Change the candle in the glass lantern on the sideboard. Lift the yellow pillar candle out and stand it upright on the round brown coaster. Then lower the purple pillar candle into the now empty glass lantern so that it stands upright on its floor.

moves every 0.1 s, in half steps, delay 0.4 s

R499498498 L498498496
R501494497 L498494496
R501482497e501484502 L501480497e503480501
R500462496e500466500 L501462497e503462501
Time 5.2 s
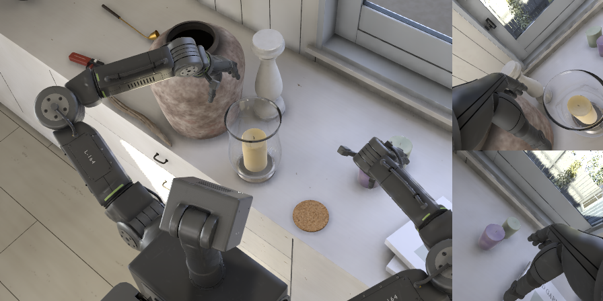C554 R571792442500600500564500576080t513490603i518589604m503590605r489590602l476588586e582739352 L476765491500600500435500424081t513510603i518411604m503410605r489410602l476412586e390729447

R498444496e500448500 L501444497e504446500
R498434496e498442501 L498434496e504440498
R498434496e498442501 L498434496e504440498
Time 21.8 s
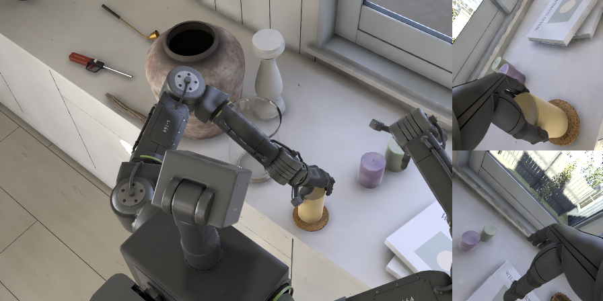C554 R582757432500600500564500576080t513490603i518589604m503590605r489590602l476588586e583716339 L531821443492600503406494466073t514502605i518419606m503415605r490417602l477419589e453746472

L512426508498494501500m500501500
L527414519496486502500
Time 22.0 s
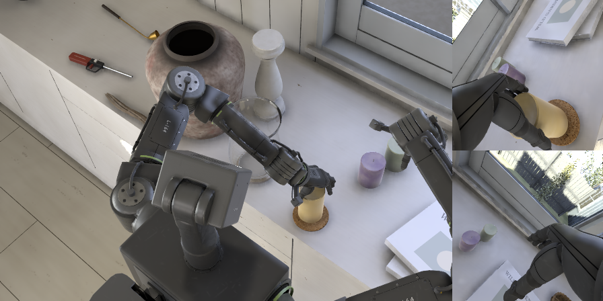C554 R582757432500600500564500576080t513490603i518589604m503590605r489590602l476588586e583716339 L531821443492600503406494466081t513508604i518414605m503411605r490413602l477415587e453746472

L558424539493476505500
L585442557492468506500
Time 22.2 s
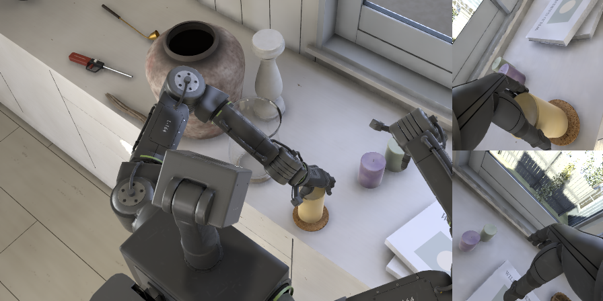C554 R582757432500600500564500576080t513490603i518589604m503590605r489590602l476588586e583716339 L531820443492600503406494466081t513508604i517417606m503412605r490413602l477414587e453746472

L607472574489464505500e577494472
L619496582487460505500
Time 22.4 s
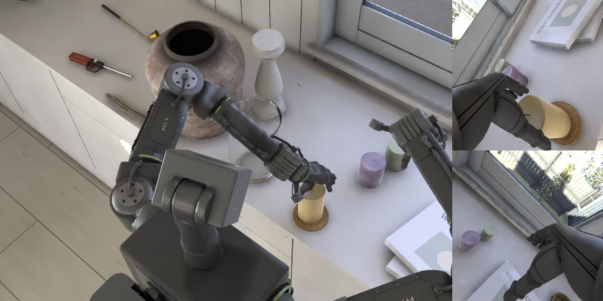C554 R582757432500600500565500576080t513490603i518589604m503590605r489590602l476588586e583716339 L531815444493600503406494466081t513508604i517417606m504413605r490413602l477414587e452742471

L623520585488460503500
L622536583488460503500
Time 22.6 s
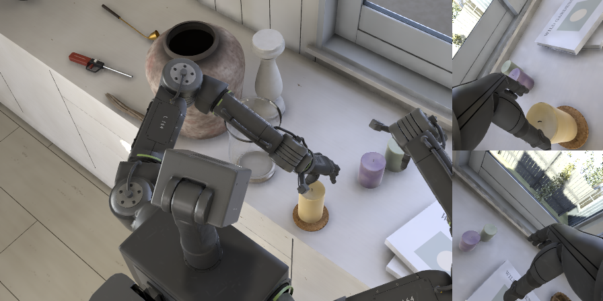C554 R582757432500600500565500576080t513490603i518589604m503590605r489590602l476588586e584716339 L535809446492600501408493461080t513508604i517417606m504413605r490413602l477414587e454738471

L614552580490462502500
L605562575489464500500
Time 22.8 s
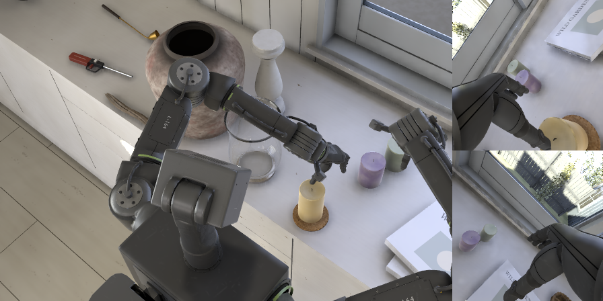C554 R582757432500600500565500576080t513490603i518589604m503590605r489590602l476588586e583716339 L543806451489599497413489452080t513508604i517417606m504413605r490413602l477414587e459737469

L587562561491470499500
L563554545495476498500
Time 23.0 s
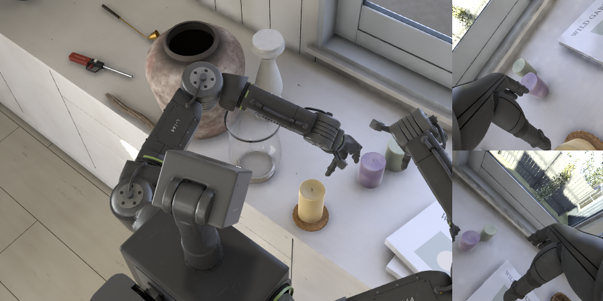C554 R583757432500600500564500576080t513490603i518589604m503590605r489590602l476588586e583716339 L553806458488599492419486444080t513508604i517417606m504413605r490413602l477414587e467739466

L535536526
hold
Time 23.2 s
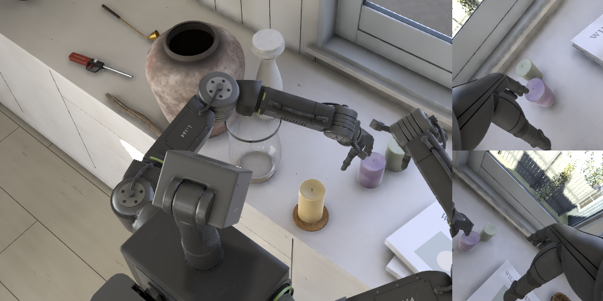C554 R582757432500600500564500576080t513490603i518589604m503590605r489590602l476588586e583716339 L562810464488598487425482436080t513508604i517417606m504413605r490413602l477414587e476744461

hold
hold
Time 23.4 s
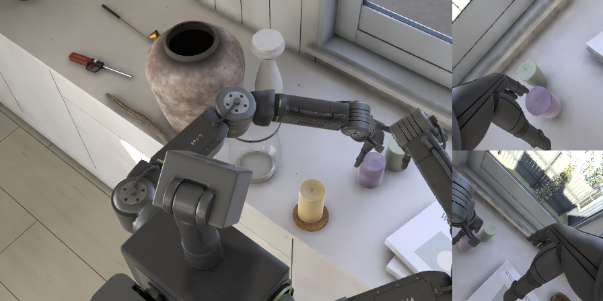C554 R583757432500600500565500576080t513490603i518589604m503590605r489590602l476588586e583716339 L570815470489598483431480430080t513508604i517417606m504413605r490413602l477414587e484751455

L496502500
hold
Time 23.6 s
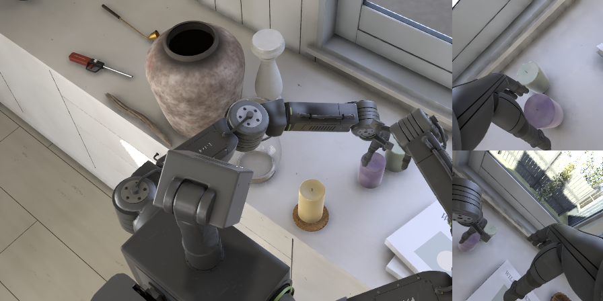C554 R583757432500600500564500576080t513490603i518589604m503590605r489590602l476588586e583716339 L575818472490598481435479427080t513508604i517417606m504413605r490413602l477414587e490755449

hold
hold
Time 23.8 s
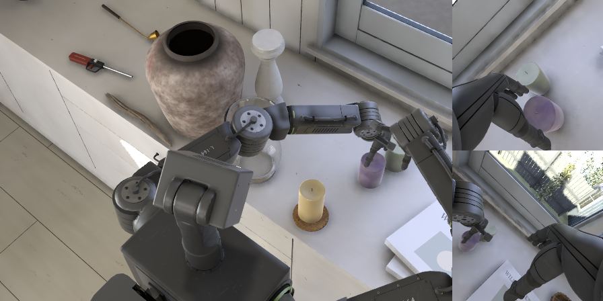C554 R583757431500600500564500576080t513490603i518589604m503590605r489590602l476588586e583716339 L575819473490598481436479426080t513508604i517417606m504413605r490413602l477414587e491756448

hold
L493498499
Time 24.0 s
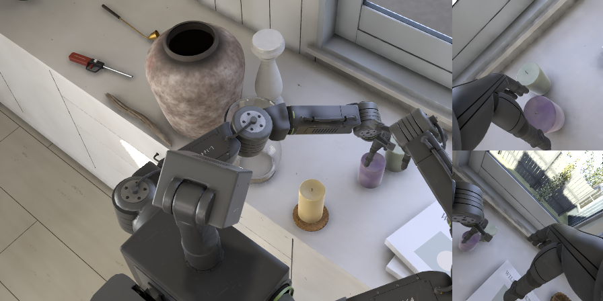C554 R582757432500600500564500576080t513490603i518589604m503590605r489590602l476588586e583716339 L575819473491598481436480426080t513508604i517417606m504413605r490413602l477414587e491756448

hold
hold
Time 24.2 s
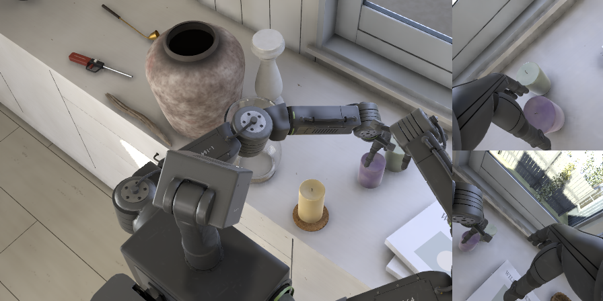C554 R583757432500600500564500576080t513490603i518589604m503590605r489590602l476588586e583716339 L575820473491598481436480426080t513508604i517417606m504413605r490413602l477414587e491756448

hold
hold
L495514498
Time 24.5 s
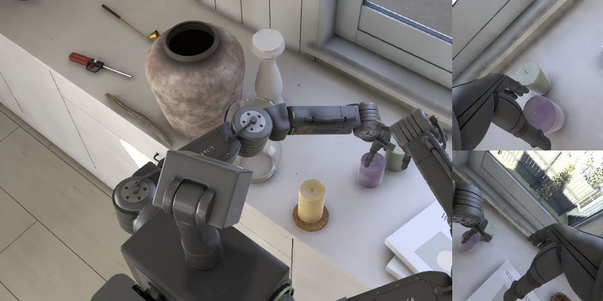C554 R583757432500600500564500576080t513490603i518589604m503590605r489590602l476588586e583716339 L575820473491598481436480426080t513508604i517417606m504413605r490413602l477414587e491756448

L495528498498500501500
L495542498e512542477
L496548500e510548472
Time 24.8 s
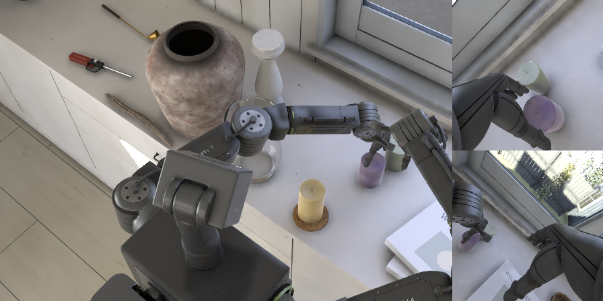C554 R583757432500600500564500576080t513490603i518589604m503590605r489590602l476588586e583716339 L575820473491598481436480426080t513508604i517417606m504413605r490413602l477414587e491756448

L495546498500498500500
L495540498
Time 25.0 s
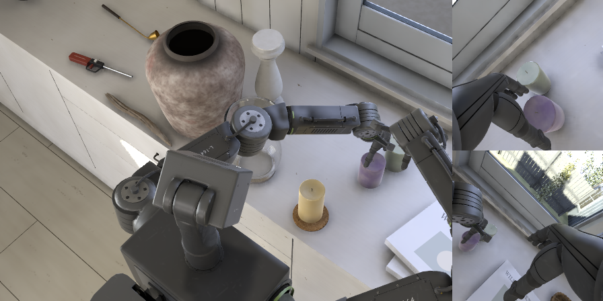C554 R583757432500600500564500576080t513490603i518589604m503590605r489590602l476588586e583716339 L575820473491598481436480426080t513508604i517417606m504413605r490413602l477414587e491756448

L495526498
Li500496499
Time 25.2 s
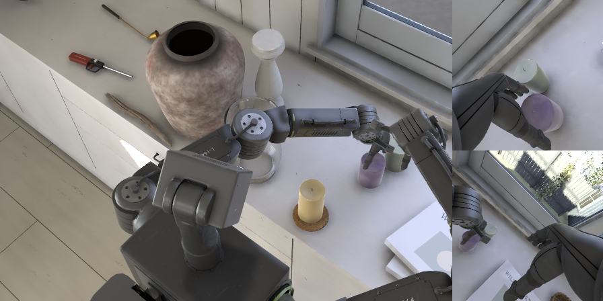C554 R583757432500600500564500576080t513490603i518589604m503590605r489590602l476588586e583716339 L575823473490598481436479426080t513508604i517417606m504413605r490413602l477414587e491759447

hold
hold
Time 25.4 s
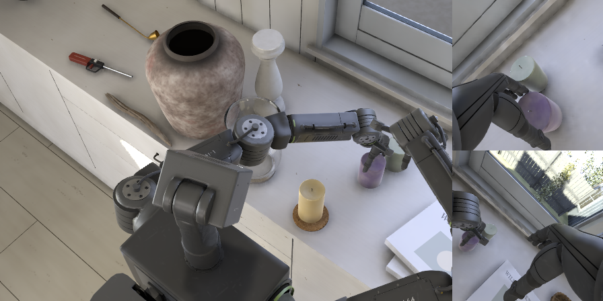C554 R583757432500600500565500576080t513490603i518589604m503590605r489590602l476588586e583716339 L575827473490598480436479426080t513508604i517417606m504413605r490413602l477414587e492763445

hold
Lt500496500i500502500m500503500r499503500l500502501
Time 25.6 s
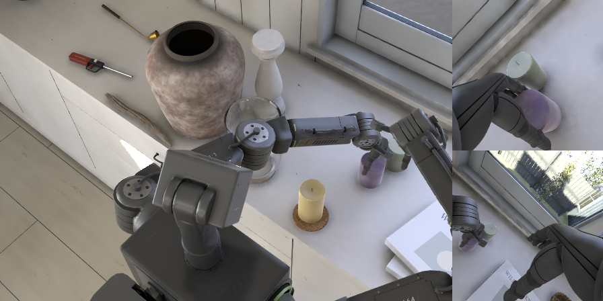C554 R583757432500600500564500576080t513490603i518589604m503590605r489590602l476588586e583716339 L575830473490598480436479426081t513508604i517417606m504413605r490413602l477414587e493764444

Lt500493500i500504500m500505500r499505500l500504502
Lt500494500i500505500m500505500r500505500
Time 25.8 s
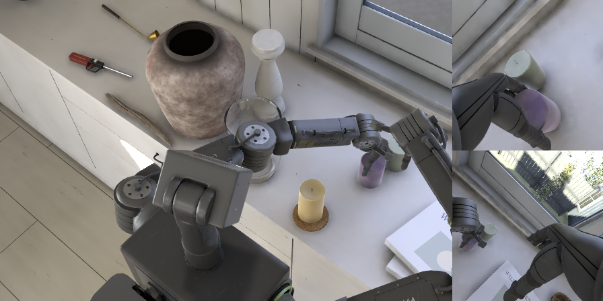C554 R583757432500600500564500576080t513490603i518589604m503590605r489590602l476588586e583716339 L575830473490598481436479426081t513508604i517414605m504413605r490413602l477414587e493765443

Lt500495500i500505500m500505500r500505500
Lt500494500i500505500m500505500r500505500l500501501
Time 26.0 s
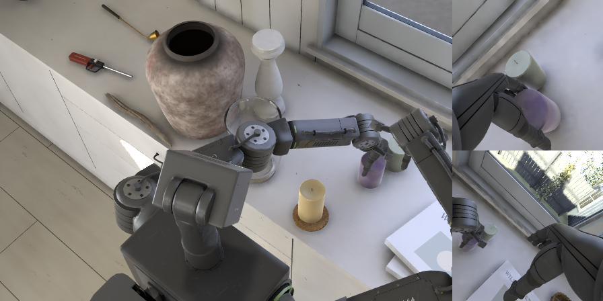C554 R583757432500600500564500576080t513490603i518589604m503590605r489590602l476588586e583716339 L575831473490598481436479426081t513508604i517413605m504413605r490413602l477414587e493765443

Lt500494500i500505500m500505500r500505500l500501501
Lt500493500i500503500m500502500r500505500l500504502
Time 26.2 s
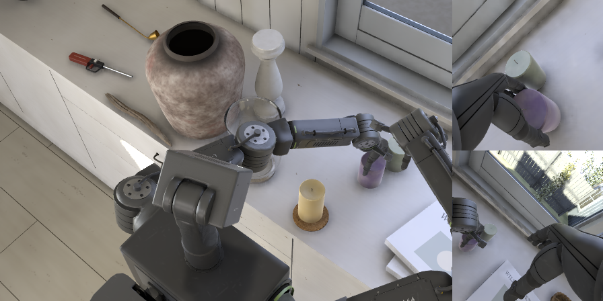C554 R583757432500600500564500576080t513490603i518589604m503590605r489590602l476588586e583716339 L575831473490598481436479426073t513502604i517417605m504417605r489416602l477417588e493765443

Lt500481500i500508501m500504500l500506502
Lt501470498i500514501m500507500
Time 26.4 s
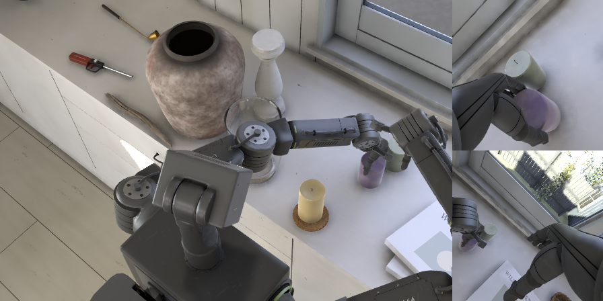C554 R583757432500600500564500576080t513490603i518589604m503590605r489590602l476588586e583716339 L575831473490598481436479426068t513500604i517420605m504419605r489419602l477418589e493765443

Lt501468497i500516501m500509500l500502501
L496494500t502469495i499519500m500512499r500502500l500501501
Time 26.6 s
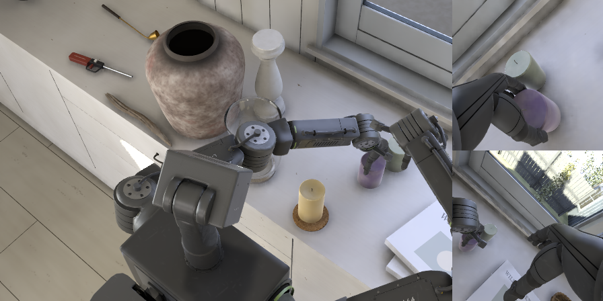C554 R583757432500600500564500576080t513490603i518589604m503590605r489590602l476588586e583716339 L575831473490598481436479426066t513499604i517421605m504421605r489423602l477419589e493765443

L493478499500502500500r500503500l500502501
L488454498i499520499r500505500
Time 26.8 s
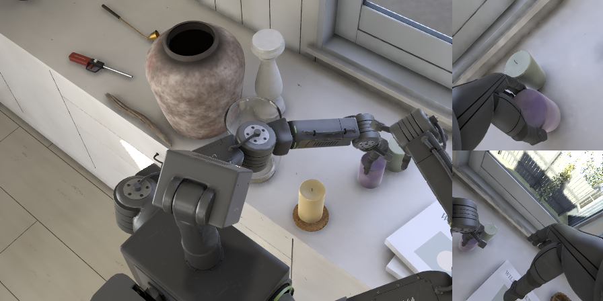C554 R582757431500600500564500576080t513490603i518589604m503590605r489590602l476588586e583716339 L575831473490598481436479426063t513497604i518421605m504420605r489425602l477423591e493765444

L472420496500504500500t501473495m500513499
L453392496500508500500
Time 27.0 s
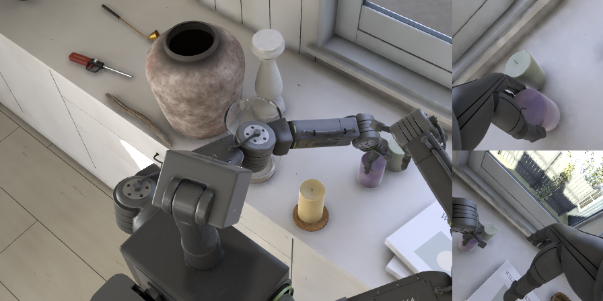C554 R582757431500600500564500576080t513490603i518589604m503590605r489590602l476588586e583716339 L575830473490598481436479426061t513494605i518421605m504420605r489425602l477424591e493765444

L432374494499510498500
L420366495499512498500e407424583
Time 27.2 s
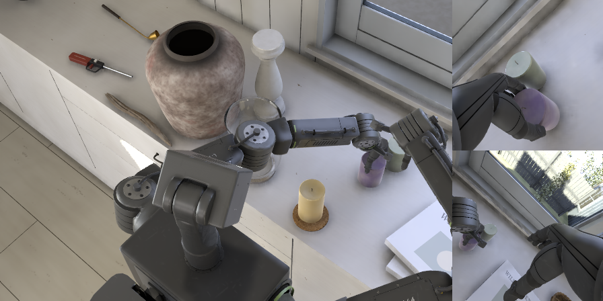C554 R583758432500600500564500576080t513490603i518589604m503590605r489590602l476588586e583716339 L575829473490598481436479426059t513493605i517421605m503421605r489425602l477425592e493765444

L412366496500512500500e406426570
L407368496500514500500e401428559
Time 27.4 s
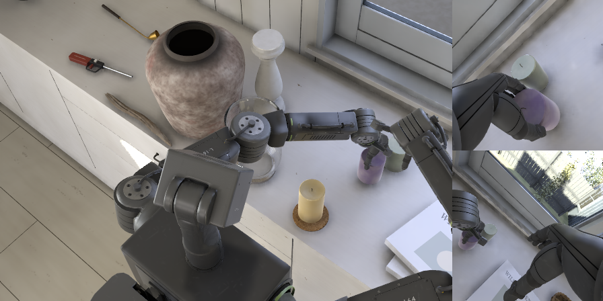C554 R583758432500600500564500576080t513490603i518589604m503590605r489590602l476588586e583716339 L573824473490598481435479427059t513493605i517422605m503421605r489426602l477426592e490762448

L401372496500514500500e404428549
L397376498500516500500e402420539
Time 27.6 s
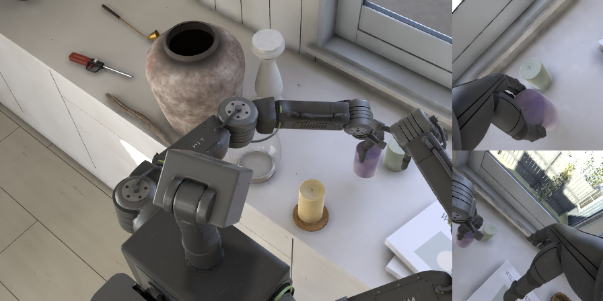C554 R583757432500600500564500576080t513490603i518589604m503590605r489590602l476588586e583716339 L568814473490598482433480429059t513494605i517422605m503422605r489427602l477426592e483757455

L393380500500516500500t500471495i500518500m501511499r501504500e395412529
L388384502500516500500e393410519
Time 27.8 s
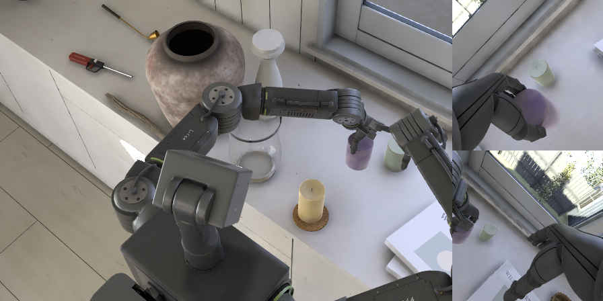C554 R582757432500600500564500576080t513490603i518589604m503590605r489590602l476588586e583716339 L562804473490598482431480431059t513494605i517423605m503422605r489427602l477426592e476751462

L383390506500514500500e385412510
L379396508498514501500e382428504
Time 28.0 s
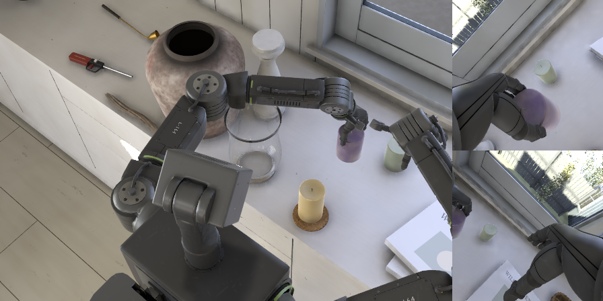C554 R583757432500600500564500576080t513490603i518589604m503590605r489590602l476588586e583716339 L554794472490598483428481433059t513494605i517423605m503422605r489427602l477426592e468745466

L373404513498514501500e379440497
L368414517498514501500e375456492
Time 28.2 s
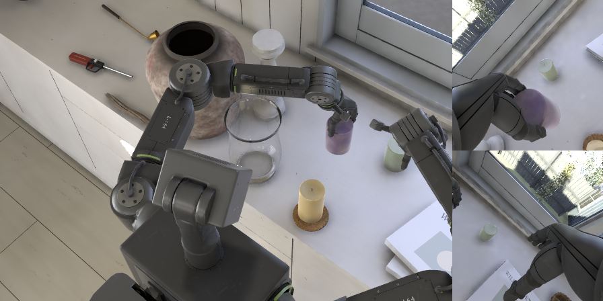C554 R582757432500600500564500576080t513490603i518589604m503590605r489590602l476588586e583716339 L546785473489598484425481436059t513494605i517422605m503422605r489427602l477426592e459738469

L362430524500514500500e370478490
L358448528500514500500e367488483
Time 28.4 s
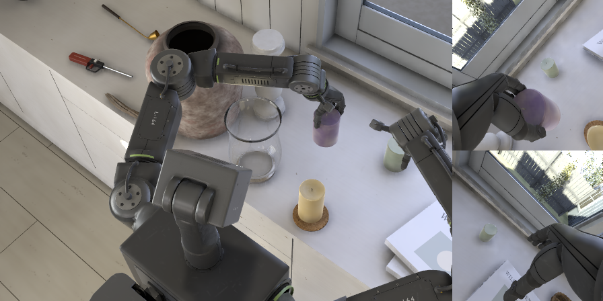C554 R582757432500600500564500576080t513490603i518589604m503590605r489590602l476588586e583716339 L537777473489598485423482439059t513494605i518422605m504422605r490427602l477426592e450731470

L359476536500514500500e370508481
L365500540500514500500e381526481
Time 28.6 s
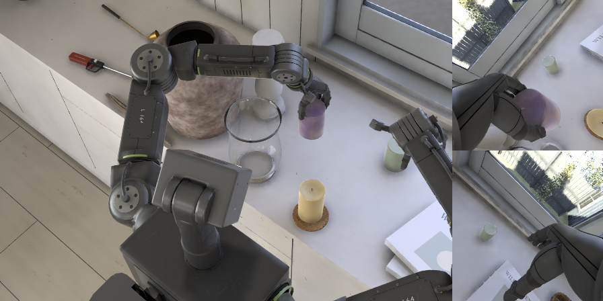C554 R582757432500600500564500576080t513490603i518589604m503590605r489590602l476588586e583716339 L528770474488598485421482442059t513494605i518422605m504422605r490427602l477426592e440726470

L388518539
L416524531500508500500
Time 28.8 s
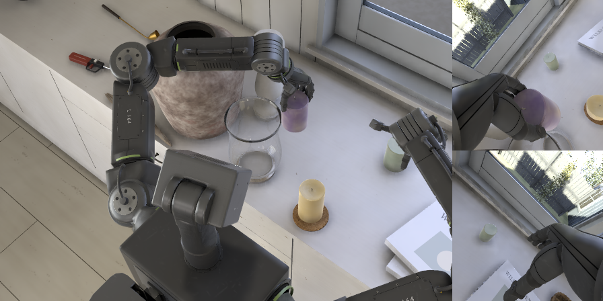C554 R582757432500600500564500576080t513490603i518589604m503590605r489590602l476588586e583716339 L517764476488598485418482445059t513494605i518422605m504422605r490427602l477426592e430723470

L449520519
hold
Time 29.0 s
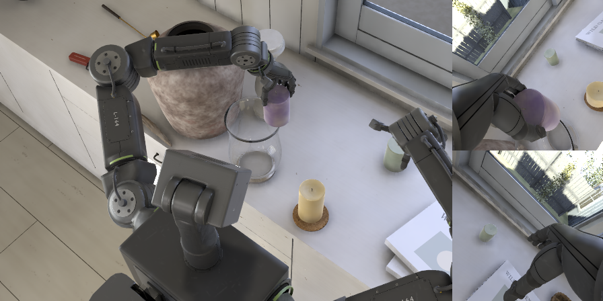C554 R582757432500600500564500576080t513490603i518589604m503590605r489590602l476588586e583716339 L506763479488598486416482448059t513494605i518422605m504422605r490427602l477426592e419723468

hold
L498498496501500502500
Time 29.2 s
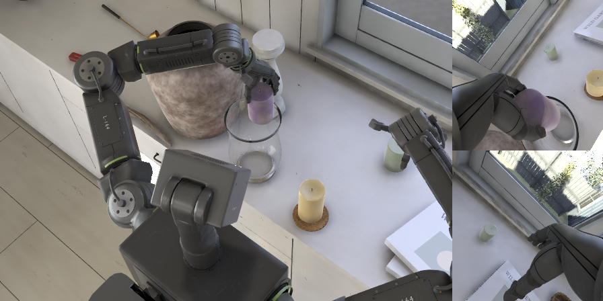C554 R582757432500600500564500576080t513490603i518589604m503590605r489590602l476588586e583716339 L497764483488598486415483451059t513494605i518422605m504422605r490427602l477426592e410726467

L498496496
hold
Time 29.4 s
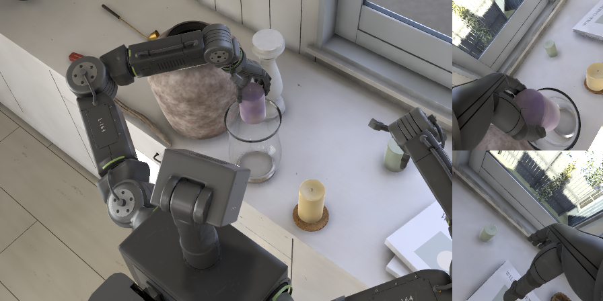C554 R582757432500600500564500576080t513490603i518589604m503590605r489590602l476588586e583716339 L493766485488598486414483452059t513494605i518422605m504422605r490427602l477426592e405729466

L499500498
L499520498
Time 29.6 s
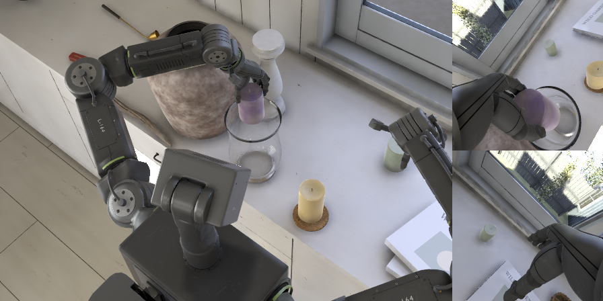C554 R582757432500600500565500576080t513490603i518589604m503590605r489590602l476588586e583716339 L493767485487598487414482452059t513494605i518422605m504422605r490427602l477426592e404730466

L501546497
L500576496
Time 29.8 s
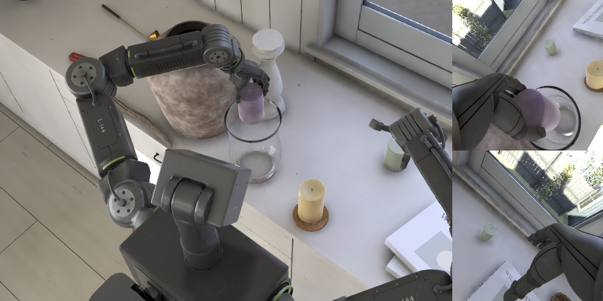C554 R582757432500600500564500576080t513490603i518589604m503590605r489590602l476588586e583716339 L493767485487598487414482452059t513494605i518422605m504422605r490427602l477426592e405729466

L500600496
L498612496e500532506
